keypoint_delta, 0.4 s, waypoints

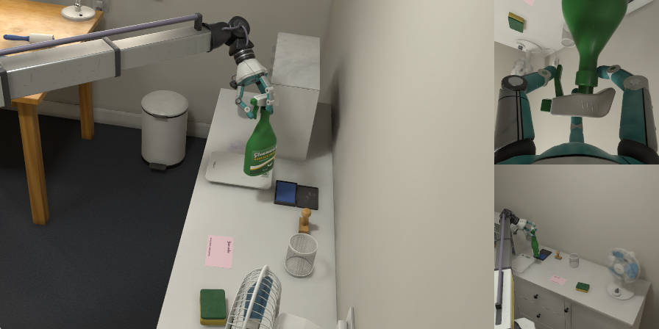R 150 910 1498, 42 65 -63, 91 -29 31, 51, tips 0 -42 147, 36 21 147, -15 9 144. Camera 2077, 7 60 80, 99 -11 0

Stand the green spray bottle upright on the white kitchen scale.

R457501576535496512502505515t500506499i488498498m501500500
